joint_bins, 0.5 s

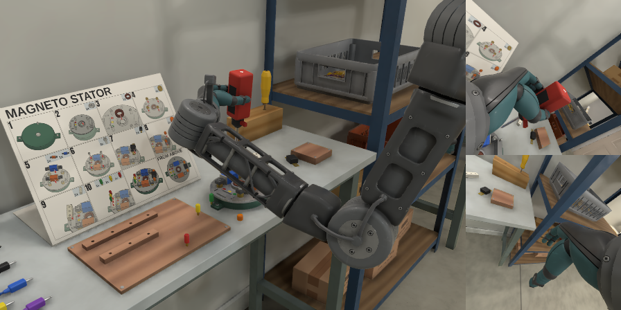R joints 82 30 -107 131 35 -89 107, 383 -31 108, 0 0 -100, 100 0 0, 86, tips 15 -4 125, 24 97 125, 6 98 125, -10 40 66. L joints -2 18 46 102 93 -74 22, 471 455 236, 39 -92 -10, -92 -39 -1, 35, tips 10 -23 124, 21 -72 126, 4 -74 126, -12 -76 122. Torso joints 407. Base. Camera -473 733 529, 88 -25 -41, -27 -96 1

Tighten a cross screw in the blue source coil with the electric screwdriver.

128 128 128 128 128 128 128 229 128 128 128 128 128 128 128 128 128 128 128 128 126 126 128 125 129 128 122 55 129 128 128 128 128 128 128 128 128 128 128 128 128 128 128 128
